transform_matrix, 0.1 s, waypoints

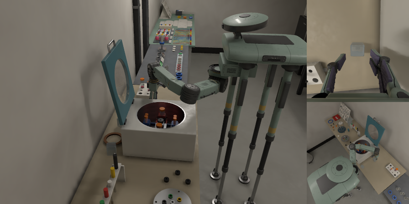R 641 28 128, -1 0 -100, 13 99 0, 67. Base. Camera 447 1542 1036, 11 -85 -52, -99 -13 0
matrix: -0.992 0.130 -0.005 0.641 0.130 0.992 0.002 0.028 0.005 0.001 -1.000 0.128; gripper: 0.067
base: 0.000 0.000 0.000

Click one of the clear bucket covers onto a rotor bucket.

matrix: -0.990 0.140 -0.003 0.642 0.140 0.990 -0.001 0.027 0.003 -0.001 -1.000 0.118
